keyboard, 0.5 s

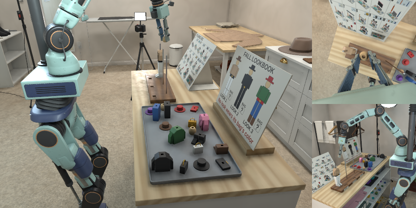R 46 282 1427, 20 97 17, 65 0 -76, 31. Base. Camera 586, -1 45 89, 100 2 0

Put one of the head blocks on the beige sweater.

> a26 f14 w80 x8
